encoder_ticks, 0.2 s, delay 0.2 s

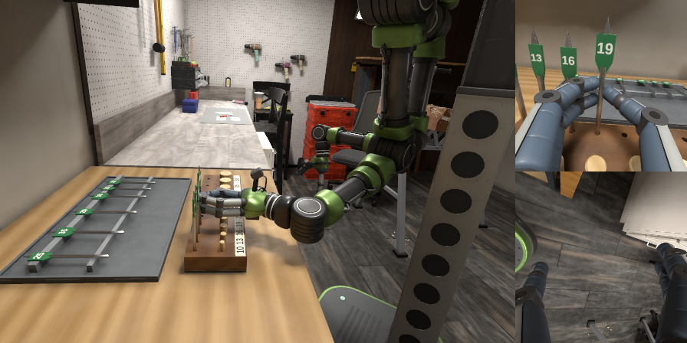R joints 5 -10 100 12 -106 19, 416 -230 691, 37 -5 -93, 84 -41 36, 126, tips 0 -75 146, 12 74 147, -12 74 147. L joints 76 -26 105 96 -75 -15, 340 510 894, 74 67 7, 67 -74 -1, 2, tips 0 10 145, 12 -10 147, -12 -9 147. Torso joints 594. Base. Camera -89 927 1177, 53 -78 -34, -81 -58 6
2105,1931,3191,2186,842,2264,126,0,-75,146,12,74,147,-12,74,147,2917,1752,3242,3138,1192,1874,2,0,10,145,12,-10,147,-12,-9,147,594,0,0,2048

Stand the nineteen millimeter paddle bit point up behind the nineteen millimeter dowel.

2105,1931,3191,2186,843,2264,126,0,-75,146,12,74,147,-12,74,147,2922,1765,3191,3161,1178,1818,0,0,6,144,12,-5,145,-12,-6,145,594,0,0,2048
